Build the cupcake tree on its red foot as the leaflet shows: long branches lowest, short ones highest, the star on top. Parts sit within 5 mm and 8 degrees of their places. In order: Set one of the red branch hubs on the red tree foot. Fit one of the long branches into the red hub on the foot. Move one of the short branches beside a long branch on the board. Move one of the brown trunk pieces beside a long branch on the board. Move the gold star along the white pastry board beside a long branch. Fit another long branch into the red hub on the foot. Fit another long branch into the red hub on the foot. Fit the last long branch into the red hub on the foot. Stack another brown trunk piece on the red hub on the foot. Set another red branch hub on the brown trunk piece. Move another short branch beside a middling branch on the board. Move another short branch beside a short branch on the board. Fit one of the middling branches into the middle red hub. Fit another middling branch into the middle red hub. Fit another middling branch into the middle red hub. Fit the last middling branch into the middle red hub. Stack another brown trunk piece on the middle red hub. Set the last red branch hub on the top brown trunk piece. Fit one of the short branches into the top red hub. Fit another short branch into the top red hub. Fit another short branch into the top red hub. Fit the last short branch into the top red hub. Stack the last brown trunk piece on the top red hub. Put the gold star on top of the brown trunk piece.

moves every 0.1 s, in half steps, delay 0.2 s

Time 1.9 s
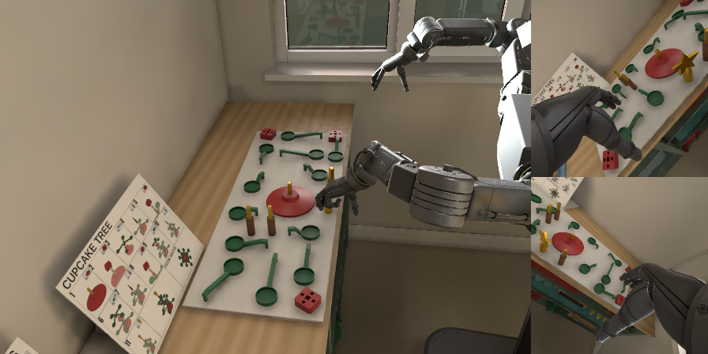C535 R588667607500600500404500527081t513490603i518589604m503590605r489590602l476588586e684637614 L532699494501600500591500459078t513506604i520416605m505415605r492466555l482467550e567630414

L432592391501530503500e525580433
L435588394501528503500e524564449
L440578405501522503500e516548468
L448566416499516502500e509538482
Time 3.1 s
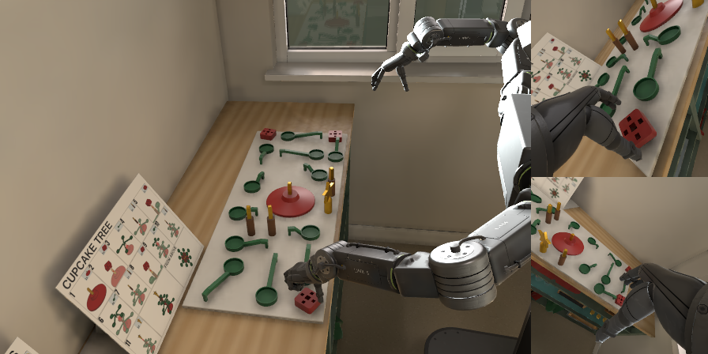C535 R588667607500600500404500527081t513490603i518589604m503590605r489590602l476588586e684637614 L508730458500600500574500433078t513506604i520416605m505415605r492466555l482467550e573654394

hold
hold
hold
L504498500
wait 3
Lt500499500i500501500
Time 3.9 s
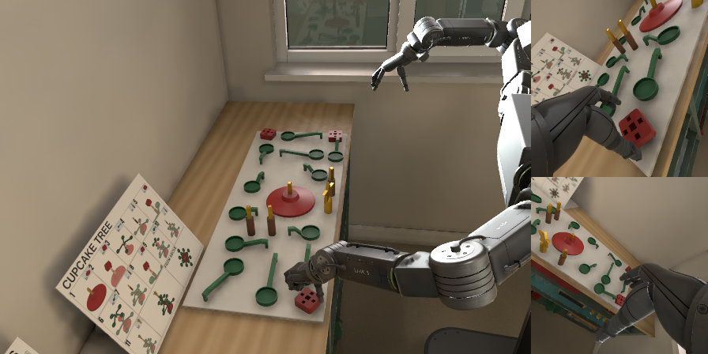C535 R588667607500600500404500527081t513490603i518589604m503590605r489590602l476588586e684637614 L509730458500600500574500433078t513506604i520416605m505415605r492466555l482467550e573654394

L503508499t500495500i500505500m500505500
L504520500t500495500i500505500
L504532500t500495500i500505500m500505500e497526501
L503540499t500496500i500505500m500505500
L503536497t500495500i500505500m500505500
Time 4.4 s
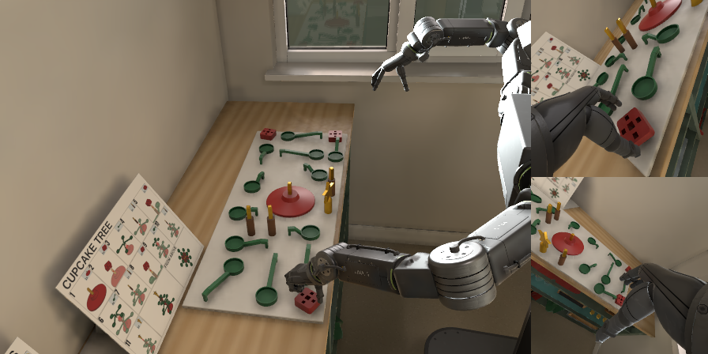C535 R588667607500600500404500527081t513490603i518589604m503590605r489590602l476588586e684637614 L509732458500600500574500433069t513501605i520421605m505420605r492466555l482467550e572654394

L503528499t500495500i500505500m500505500
L503516499t500495500i500505500m500505500
Lt500496500i500505500m500505500
Lt500496500i500505500m500505500
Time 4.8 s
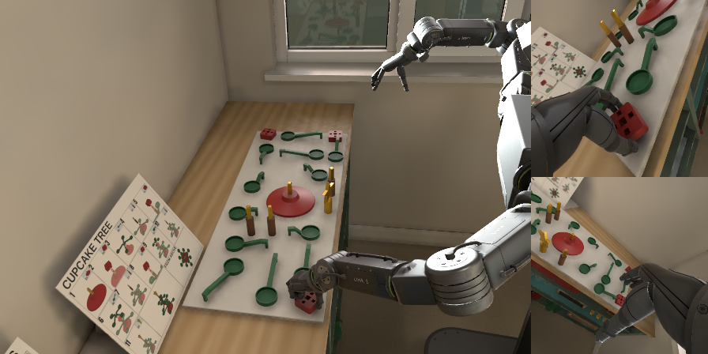C535 R588667607500600500404500527081t513490603i518589604m503590605r489590602l476588586e684637614 L509738458501600500574500433058t513496605i520426605m505425605r492466555l482467550e572658395

Lt500496500i500505500m500505500
Lt500496500i500505500m500505500
Lt500501500i500499500m500505500
Lt500497500i500501500m500501500
Lt500490499i500504499m500503499r500500499l501500498
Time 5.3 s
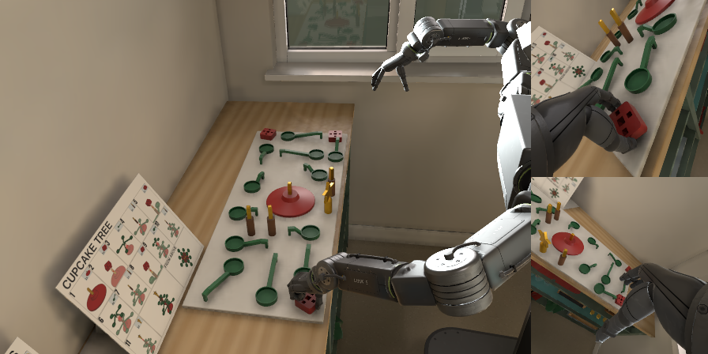C535 R588667607500600500404500527081t513490603i518589604m503590605r489590602l476588586e684637614 L509739458500600500574500433049t513493605i520432605m505431605r492466555l482467550e572659395

Lt501483498i500507499m500505498r500500497
Li500507499m500506498
L502488501t501484498i499509499m500509498l501500498
L502468501499502502500r500500498
L508448512499508502500r500500498l500500498
L520436533500516500500m500508499r500500498l500500498
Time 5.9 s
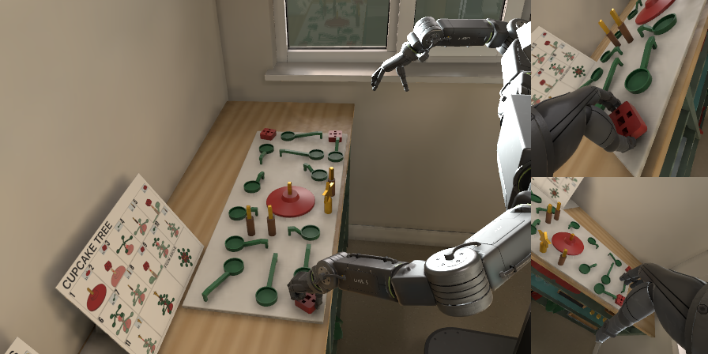C535 R588667607500600500404500527081t513490603i518589604m503590605r489590602l476588586e684637614 L509737458500600500574500433047t513491604i520432605m505432605r492466552l483467548e572658395

L533432560500528500500
L549434587500542500500t501484498r500500498l500500498e486472520
L558438607500554500500
L563444616501562498500
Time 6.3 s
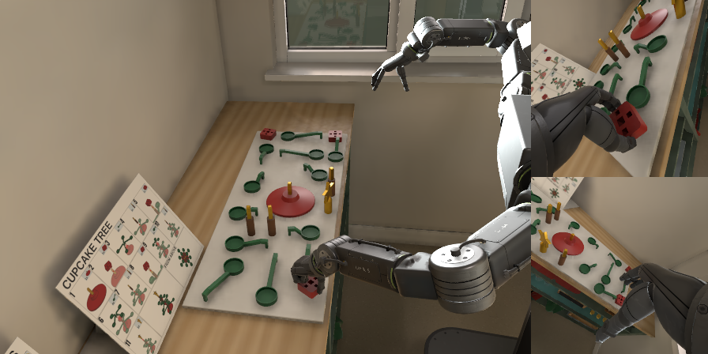C535 R588667607500600500404500527081t513490603i518589604m503590605r489590602l476588586e684637614 L512728464500600500567500426046t513491604i520432605m505432605r492466551l482467546e573656394

L564448618501566498500r500499498l500499499
L564450618503568499500
L566452619503568499500e461498571
L566452619503568499500e462494578
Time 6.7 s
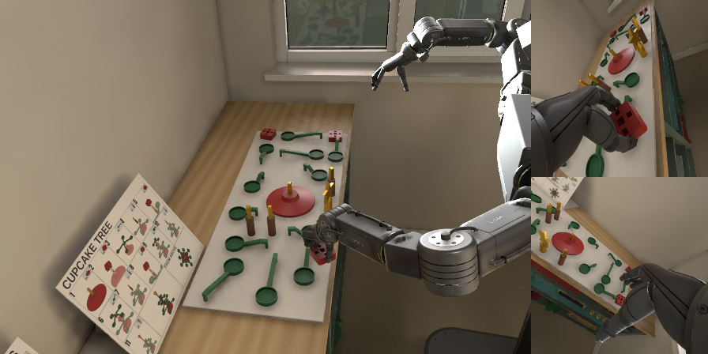C535 R588667607500600500404500527081t513490603i518589604m503590605r489590602l476588586e684637614 L522719483500600499538500407046t513491604i520432605m505432605r492466549l482467544e568653400

L567452617501566498500r500499499l500499499
L563454616501560498500
L560456608501552498500
L552460594502542501500
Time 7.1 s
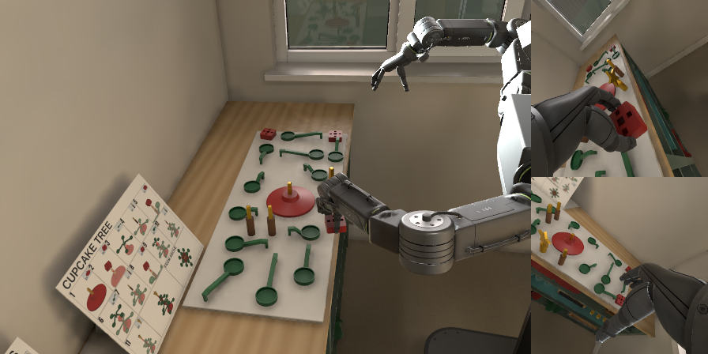C535 R588667607500600500404500527081t513490603i518589604m503590605r489590602l476588586e684637614 L533711503500600500500500400046t513491604i520432605m505432605r492465548l482466543e562652413

L544468576502530501500e484492571
L535474556502520501500
L523482536502512501500
L513490518
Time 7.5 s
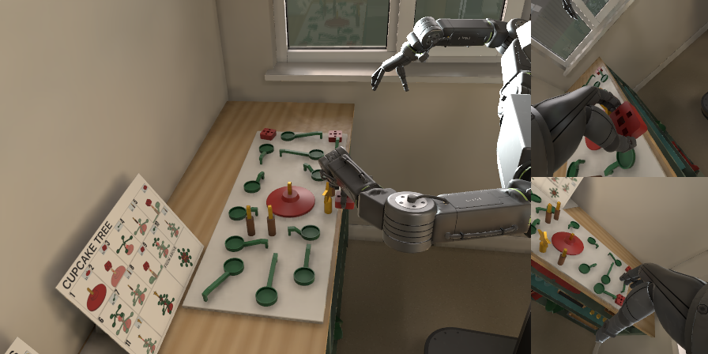C535 R588667608500600500404500527081t513490603i518589604m503590605r489590602l476588586e684637614 L541704520500600500475500403046t513491604i520432605m505432605r492465547l482465543e558651429

hold
hold
hold
hold
hold
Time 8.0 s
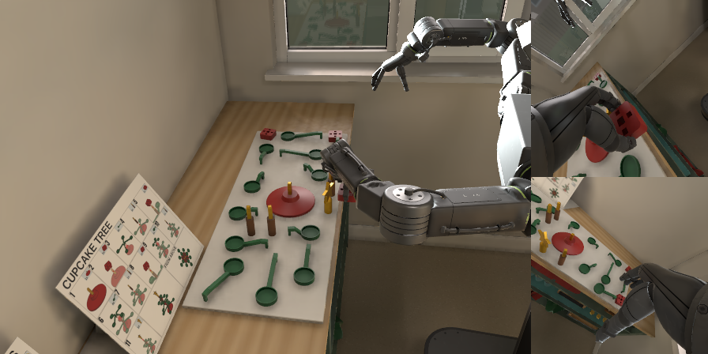C535 R588667607500600500404500527081t513490603i518589604m503590605r489590602l476588586e684637614 L543703522500600500473500404046t513491604i520432605m505432605r492465547l482465543e557650431

L501498496
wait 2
L501498496 B502498500
B509493502
B520485504
B530477506
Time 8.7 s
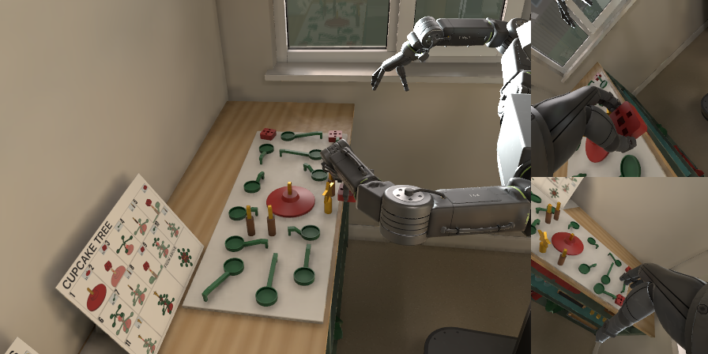C535 R588667608500600500404500527081t513490603i518589604m503590605r489590602l476588586e684637614 L543703523500600501473501404046t513491604i520432605m505432605r492465547l482465543e557650431

B538470507
B544466508
B549463509
B550462509
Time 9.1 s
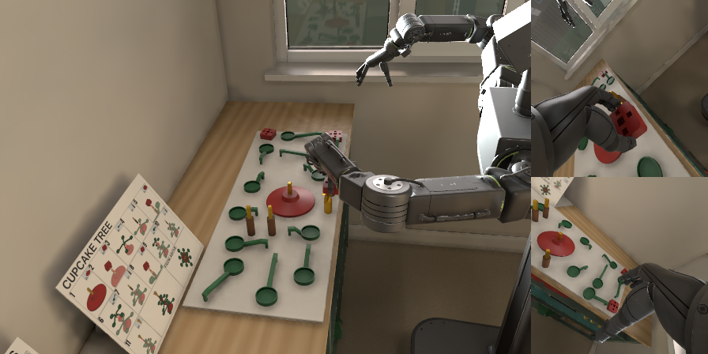C535 R575667620500600500403500526081t513490603i518589604m503590605r489590602l476588586e673637626 L531703534500600501475501403046t513491604i520432605m505432605r492465547l482465543e549650441

B549462509
B546464509
B541468508
B534474506
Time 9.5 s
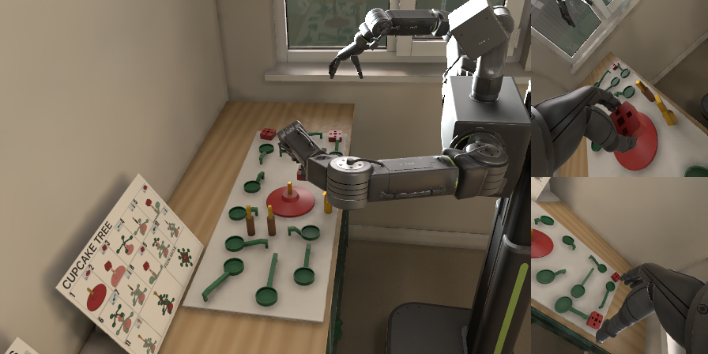C535 R555668640500600500403500523081t513490603i518589604m503590605r489590602l476588586e653637648 L514703553500600500477500403046t513491604i520432605m505432605r492465547l482465543e535650459

B525481505
B514489503
hold
hold
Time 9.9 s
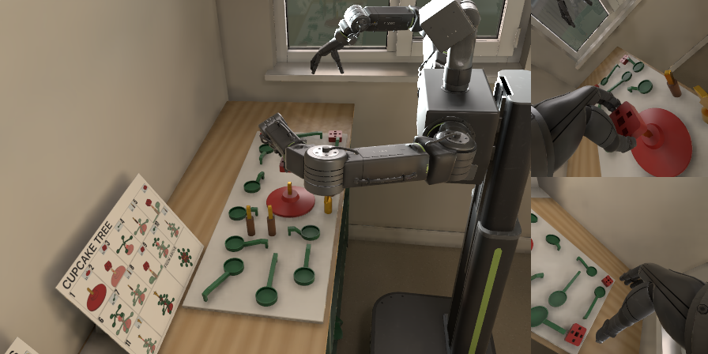C535 R542668652500600500402501521081t513490603i518589604m503590605r489590602l476588586e639637663 L502704564500600500479500402046t513491604i520432605m505432605r492465547l482465543e524650471

hold
hold
hold
hold
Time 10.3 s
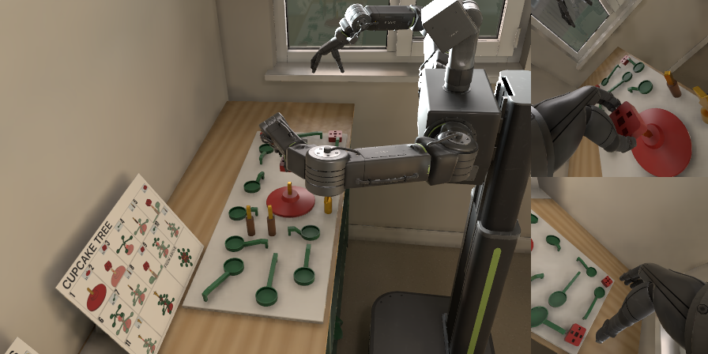C535 R543667651500600500402500521081t513490603i518589604m503590605r489590602l476588586e637637664 L503703563500600501479500402046t513491604i520432605m505432605r492465547l482465543e523650473

hold
hold
hold
hold
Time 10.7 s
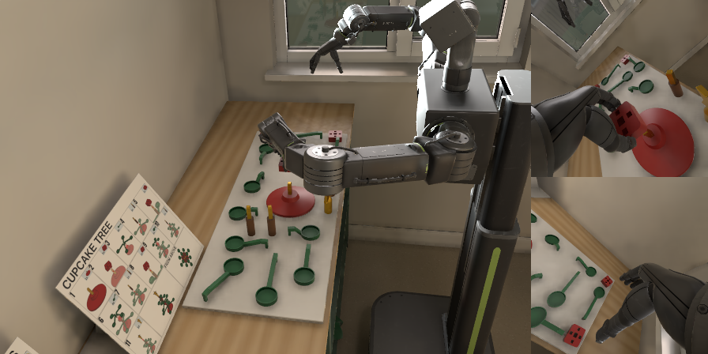C535 R542667652500600500402500521081t513490603i518589604m503590605r489590602l476588586e637637664 L502703564500600500479500402046t513491604i520432605m505432605r492465547l482465543e523650473

hold
L503514499
L504530500
L505548498
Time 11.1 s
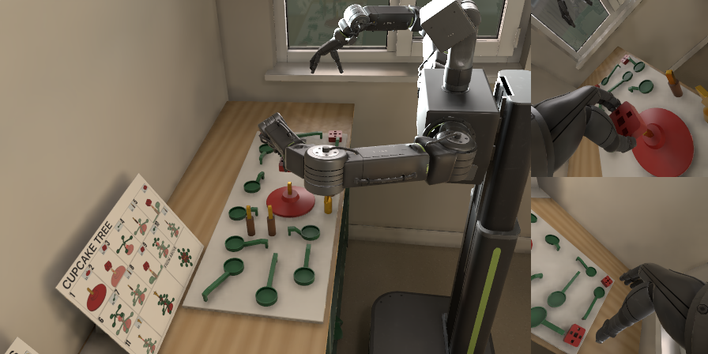C535 R542667652500600500402500521081t513490603i518589604m503590605r489590602l476588586e637637664 L502704564500600500479500402046t513491604i520432605m505432605r492465547l482465543e523650473

L504556500
L504552500
L504542500
L504524500
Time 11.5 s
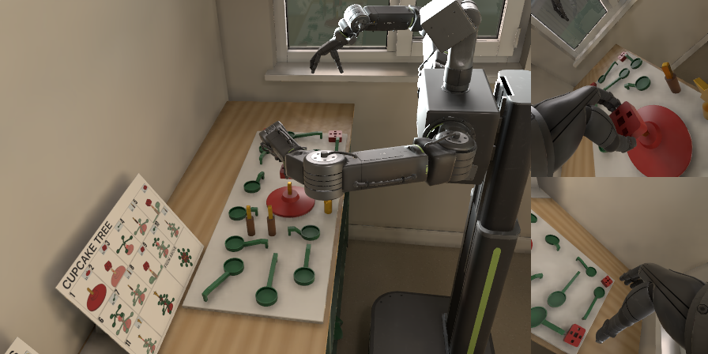C535 R542667651500600500402500521081t513490603i518589604m503590605r489590602l476588586e637637664 L503712564500600500479500402046t513491604i520432605m505432605r492465547l482465543e523655474

hold
hold
hold
L498506499
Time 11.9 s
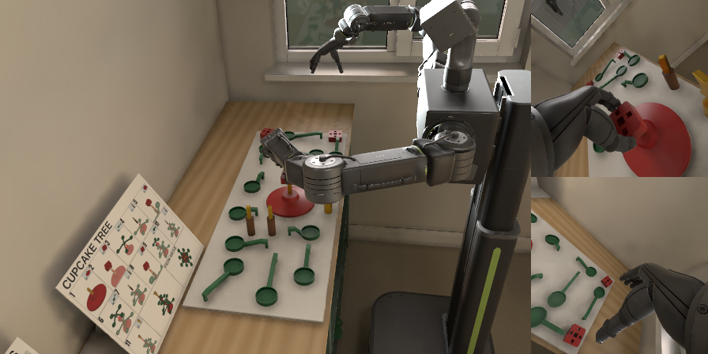C535 R542667651500600500402500521081t513490603i518589604m503590605r489590602l476588586e637637664 L503716564500600500479500402046t513491604i520432605m505432605r492465547l482465543e523657474

L497512501498500499500
L497516501
L498516499e498504510
L501516498
L501516498
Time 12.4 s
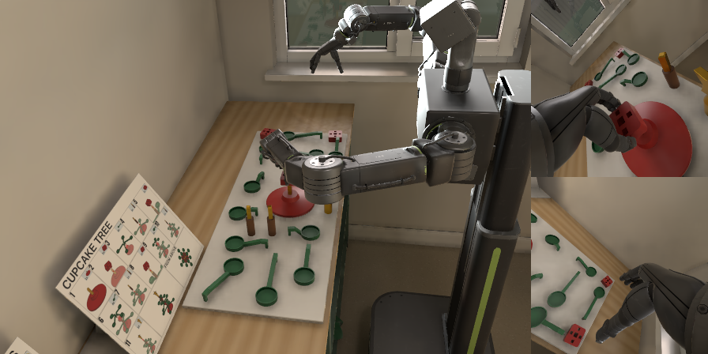C535 R542667651500600500402500521081t513490603i518589604m503590605r489590602l476588586e637637664 L503717564500600500479500402046t513491604i520432605m505432605r492465547l482465543e522658475

L503512499
L501508498
hold
hold
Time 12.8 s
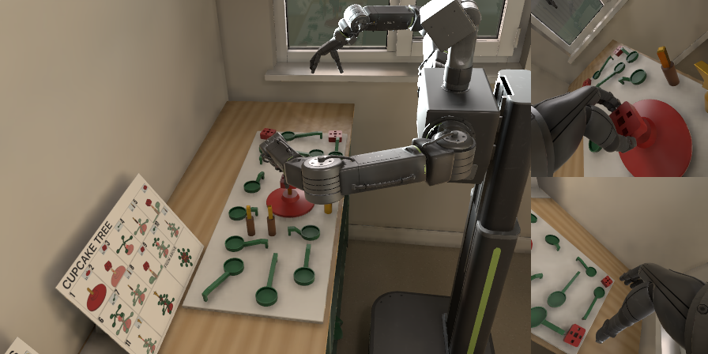C535 R542667651500600500402500521081t513490603i518589604m503590605r489590602l476588586e637637664 L502720564501600499479499402046t513491604i520432605m505432605r492465547l482465543e522659476

hold
L503508497
L503518497
L501530498
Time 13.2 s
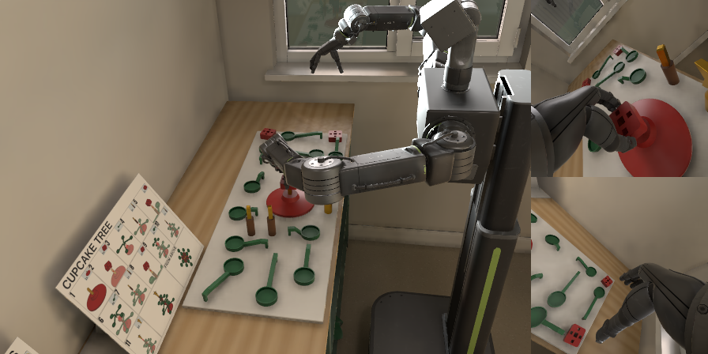C535 R542667651500600500402500521081t513490603i518589604m503590605r489590602l476588586e637637664 L502721565500600499479499402046t513491604i520432605m505432605r492465547l482465543e522659476

L501536498502500501500
L501536498
L503532497
L503524497
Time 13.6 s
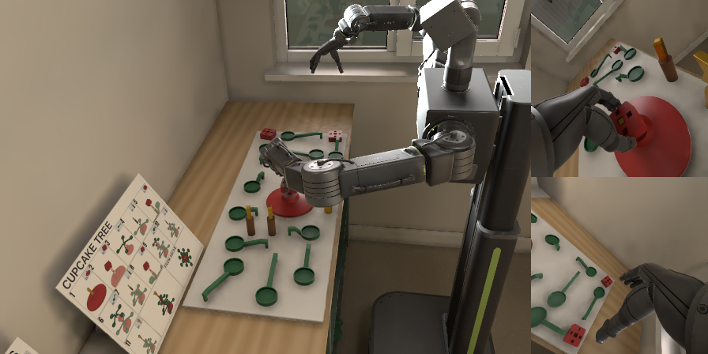C535 R542667651500600500402500521081t513490603i518589604m503590605r489590602l476588586e637637664 L502725565501600499479500402046t513491604i520432605m505432605r492465547l482465543e522662476

L501516498
hold
hold
hold
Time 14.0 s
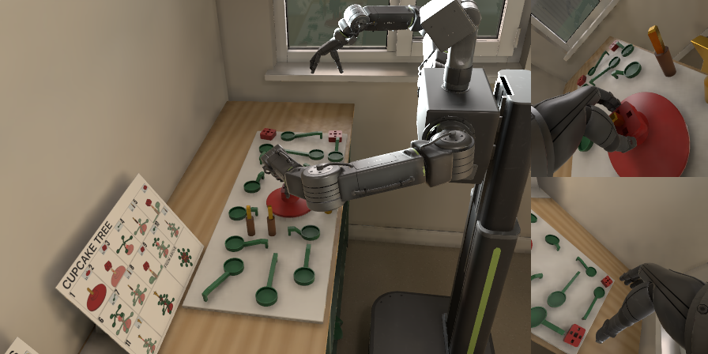C535 R542667651500600500402500521081t513490603i518589604m503590605r489590602l476588586e637637664 L502730564500600500479500402046t513491604i520432605m505432605r492465547l482465543e523665477

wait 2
Rr500499500
Ri501500500m501500500r500483501l501493503
Ri502500500r501456489l503469505
Rm502500500r502446464l506449489
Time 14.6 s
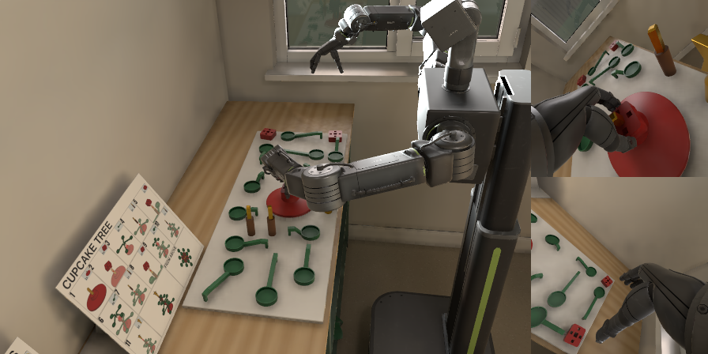C535 R542667651500600500402500521081t513490603i518589604m503590605r489590602l476588586e637637664 L502730565500600500479500402046t513491604i520432605m505432605r492465547l482465543e522665477

Rr502462455l505453465
Rr501485464l503474460
Rl501494475
Rr500500496l500501491 Lt500484498i500508500m499508498r499499500
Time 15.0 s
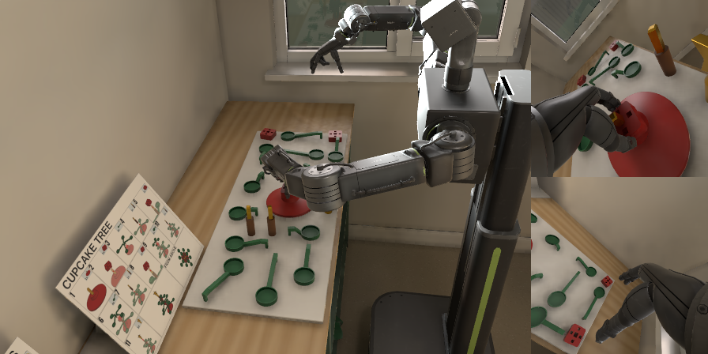C535 R542667651500600500402500521081t513490603i520589604m505590605r491535572l481538578e637637664 L502730565500600500479500402046t513491604i520432605m505432605r492465547l482465543e522665477

Rr500500498l500501497
R503500493498500499500l500501498
R504506484492498499500
R506512468484494498500e500504500
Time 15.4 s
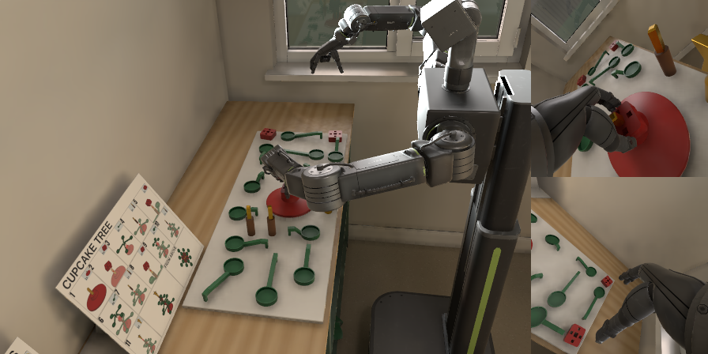C535 R542667651500600500402500521081t513489603i520589604m505590605r491533556l482533551e637637664 L502730565500600500479500402046t513491604i520432605m505433605r491464547l482465543e522665477

R506518449473492498500e503498497 Le499496504
R511522431463490497500e506494496
R515524414450490496500e508496497
R518522400439492496500e510498497
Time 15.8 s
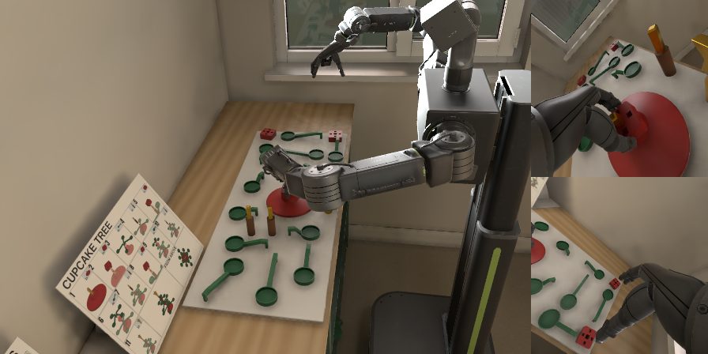C535 R543670644502599487402504517081t513489603i520589604m505590605r491533555l482533550e638637664 L502730565500600500479500402046t513491604i520433605m505433605r491464547l482465543e522664477

R520516390427496494500e511500498
R522506384416504492500e512500496
R520494386405512490500e517498496
R514480394397524489500e519500494
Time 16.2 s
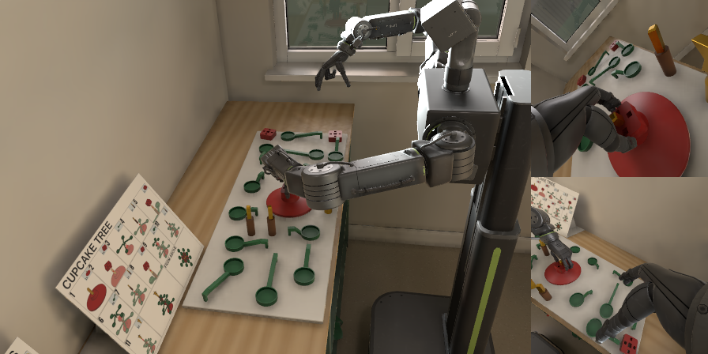C535 R546673628505590456401511511081t513489603i520589604m505590605r491533555l482533550e640636663 L502730565500600500479500402046t513491604i520433605m505433605r491464547l482465543e522664477

R506468410390536486500e521504495
R497460435386550480500e526502493
R484462468384564473500e526504493
R469470508383580464500e531506492
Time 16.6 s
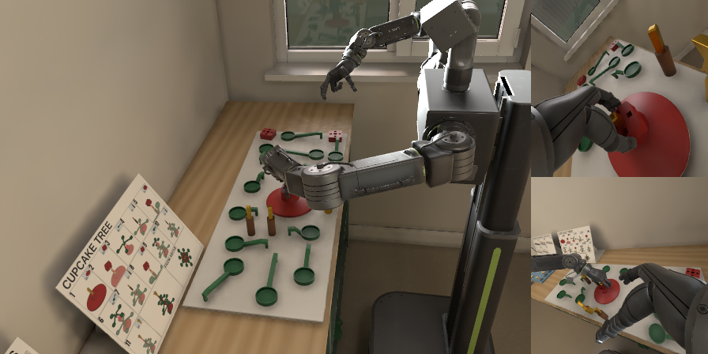C535 R548668608498543410405527516081t513489603i520589604m505590605r491533555l482533550e644636662 L502730565500600500479500402046t513491604i520433605m505433605r491464547l482465543e522664477

R447480561378598456500e527522497
R420486632363616450500e519542505
R397492705343630447500
R392516752324634444500
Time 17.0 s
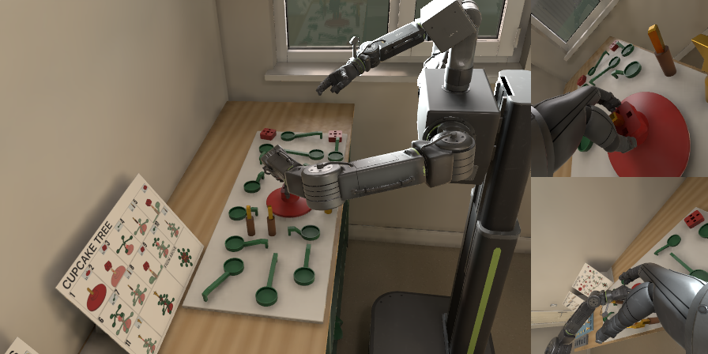C535 R540661612460490409423558528081t513489603i520589604m505590605r491533555l482533550e647637661 L502730565500600500479500402046t513491604i520433605m505433605r491464547l482465543e522664477

R405550753312628442500e450592530
R423582715311620441500e430580531
R443604656314608438500e415560528
R460608594323596435500
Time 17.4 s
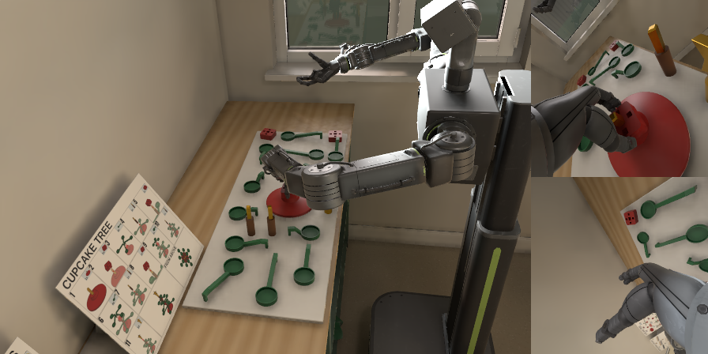C535 R521664655409459495460591491081t513489603i520589604m505590605r491533555l482533550e645649664 L502730565500600500479500402046t513491604i520433605m505433605r491464547l482465543e522664477

R475598538337584434500e404520515
R488572491351574431500
R500542460366564430500
R510508440382554432500e418464501 Le497502501
